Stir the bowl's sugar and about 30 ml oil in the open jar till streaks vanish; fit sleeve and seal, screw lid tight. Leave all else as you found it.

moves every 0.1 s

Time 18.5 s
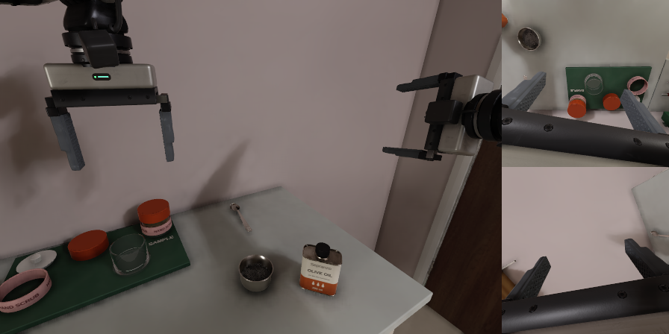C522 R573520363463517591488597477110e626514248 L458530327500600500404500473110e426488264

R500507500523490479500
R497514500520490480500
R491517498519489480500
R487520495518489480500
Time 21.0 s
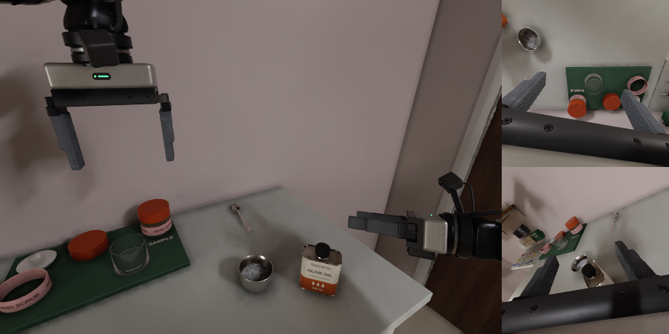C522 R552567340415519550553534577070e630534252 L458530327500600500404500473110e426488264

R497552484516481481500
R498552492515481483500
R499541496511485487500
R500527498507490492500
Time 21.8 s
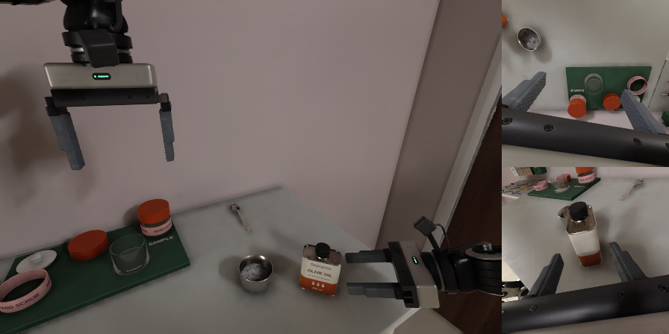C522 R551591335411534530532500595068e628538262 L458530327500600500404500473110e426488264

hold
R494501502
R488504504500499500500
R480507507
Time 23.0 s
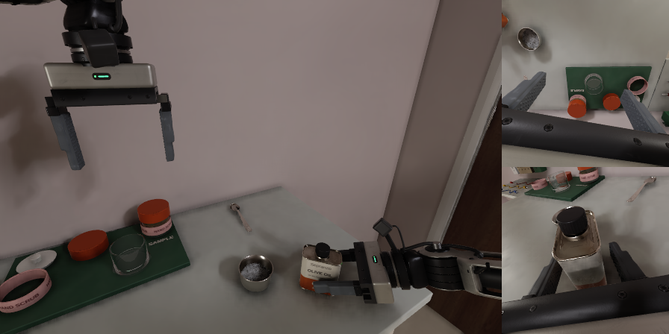C522 R537596340410534528529500596068e623543274 L458530327500600500404500473110e426488264

R500500500500500500460
R500500499500500500460
R500500500500500500460
R500500500500500500490
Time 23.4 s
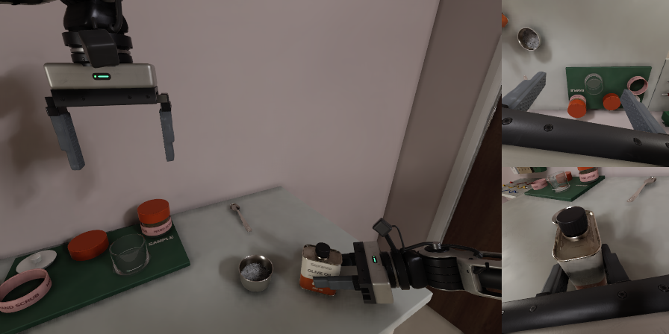C522 R537596340410534528529500596044e623543274 L458530327500600500404500473110e426488264

R500500500499500500490
R500500500499500500490
hold
hold
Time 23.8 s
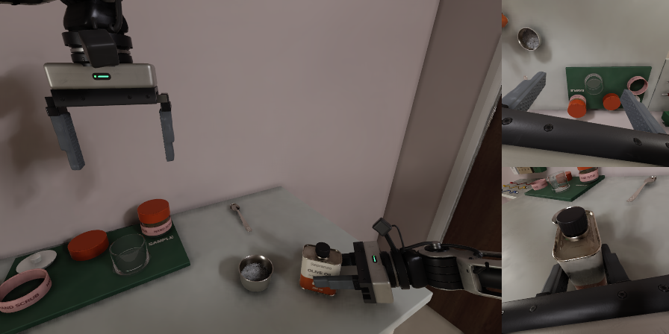C522 R537596340410534528529500596044e623543274 L458530327500600500404500473110e426488264

hold
hold
R500495500 L507503498500502500500
R498488499500499499500 L515508496500505500500
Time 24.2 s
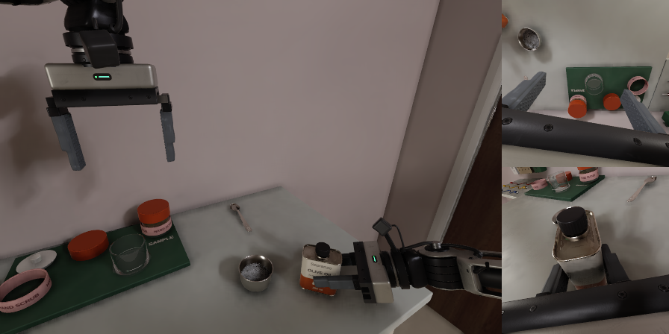C522 R537596340410534527529501596044e624543273 L459530327500600500404500474110e426488264

R493478497501496500500 L527514494500508500500
R485470493501492500500 L537519492500511500460
R475468488500487500500 L543522490500512500460
R465469483500482501500e491497519 L545522489500513500460e519501508
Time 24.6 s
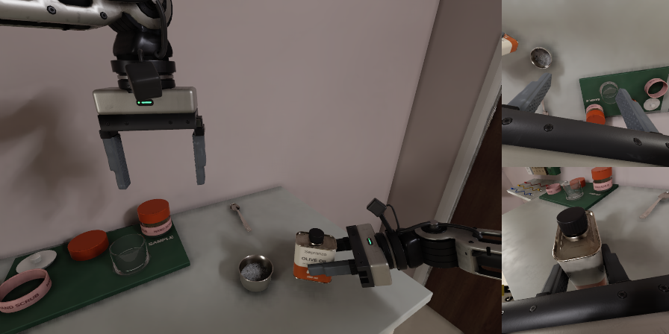C522 R530584337408535517518500598044e623542274 L474538323500600500401500489080e430489266

R458475480500480501500 L544522490500513500466e521502508
R455480479500479500500 L540520491500512500500e520504509
R454486477500479500500 L530515493500509499500e515505507
R453489477500479500500 L519510496500506499500e510503505
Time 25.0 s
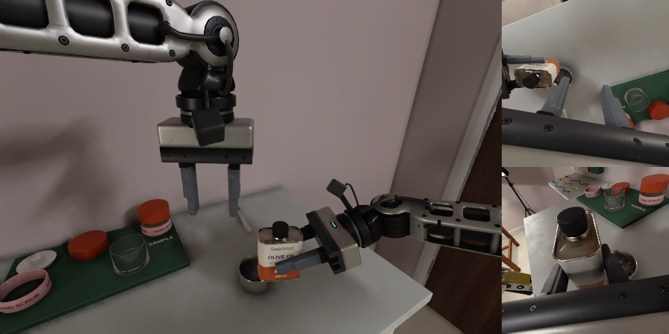C522 R511575328407534487486500599044e615541288 L491546319500600500400500506046e439490269

R454490478500480500500 L509505498
R458490480500482500500
R468492485500486501500
R480494490500491501500
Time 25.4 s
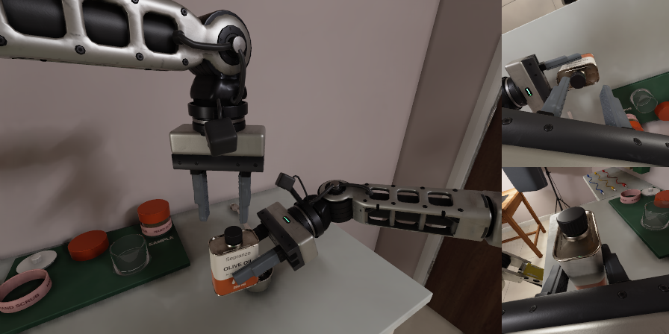C522 R493572319414534462460500592044e601542302 L494548319500600500400500509046e440491270

R491497495
R497499499500499500500
R500500500
L500500500
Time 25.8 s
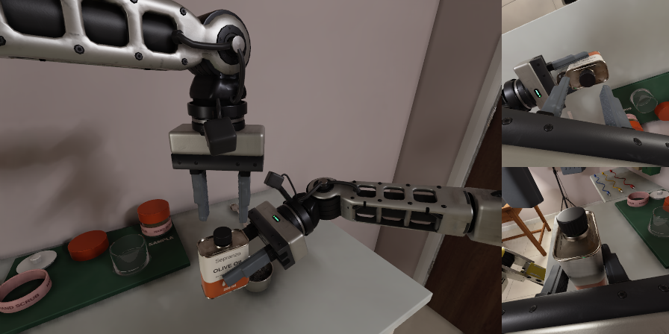C522 R491571318415534459456500590044e599542304 L493548319500600500400500508046e440491270

hold
hold
L500506500
L499512500
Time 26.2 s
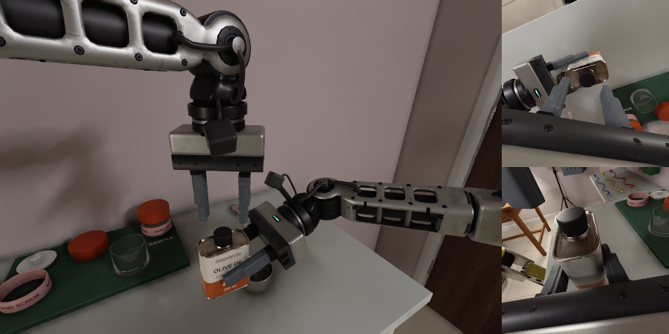C522 R491571318415534459456500590044e599542304 L493549319500600500400500508046e440491270

L498517500
L498519500499500501500
L499514500
L500507500
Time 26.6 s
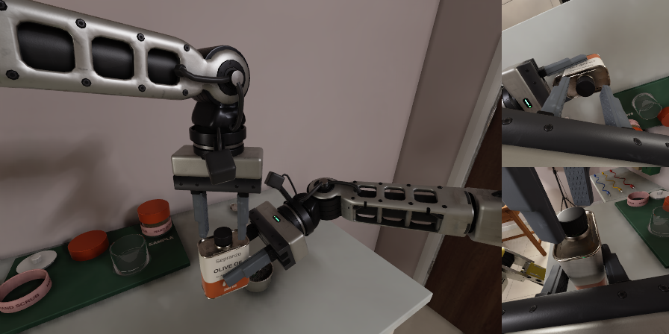C522 R491571318415534459457500590044e599542304 L493556319499600499400499508046e439493272

hold
L500501500
L500501500500500500460
L500500500500500500460
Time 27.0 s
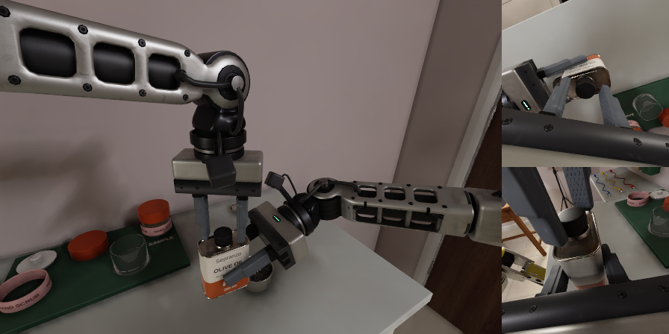C522 R491571318415534459457500590044e599542304 L493557319499600499400499508028e439494272

L500500500500500500472
hold
hold
hold
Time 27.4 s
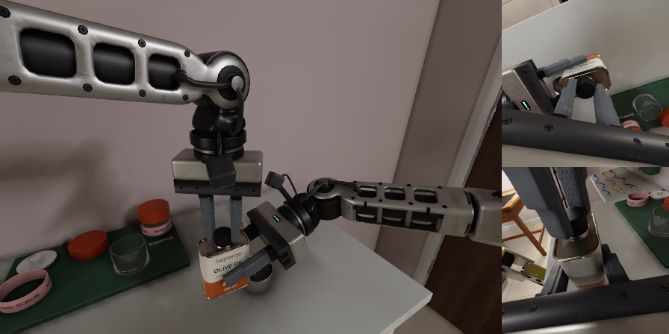C522 R491571318415534459457500590044e599542304 L493557319499600499400499508026e439494272

L500500500500485500500
L500500500501468500500e506491494
L500500500501455500500
L500499500501447500500e510488491
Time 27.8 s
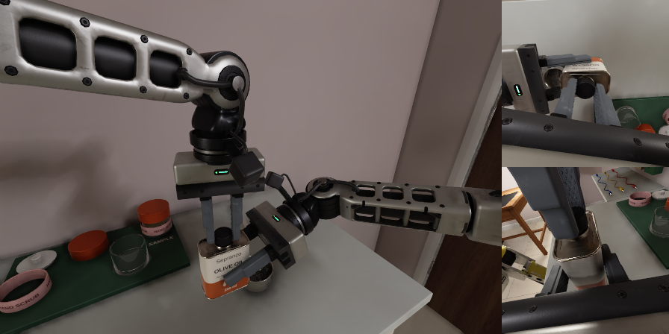C522 R491571318416534458455500589044e598542304 L493557319500600500405499469026e441491270

L500499500500444500500
R500499500499501500500 L500499500500445500500e513488490
L500500500501446501500
L500500500501446501500
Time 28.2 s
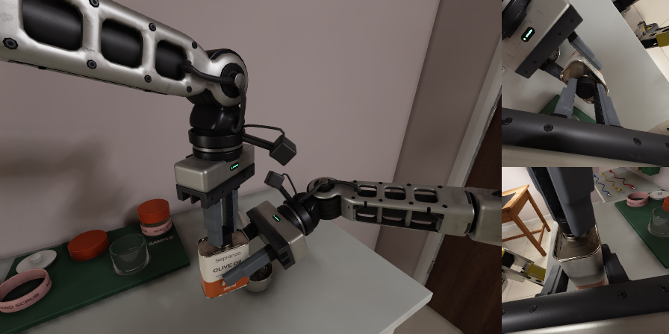C522 R491571318415534459457500590044e599542304 L493556319500600499459499409026e446486266

L500500500501446501500e505495496
L499500500500446501500e501499499
L499500500500445501500e500500500
R501500501 L499500500500445501500e500500499
